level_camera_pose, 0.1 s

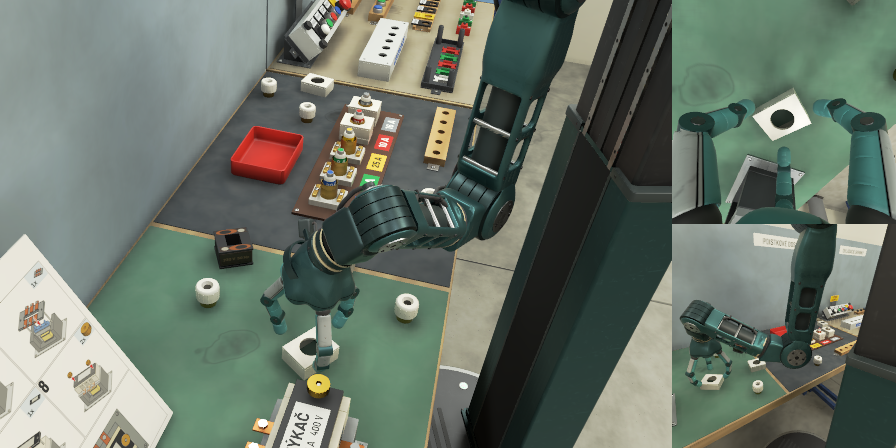R 23 702 626, 0 100 0, 95 0 -31, 77, tips 0 -47 153, 41 23 152, -41 24 152. Base. Camera 749, 5 62 78, 100 -8 0
R506676406500600500595500469077t500500500i500500500m500500500 B500500500

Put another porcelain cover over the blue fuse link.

R506680406500600500595500469077
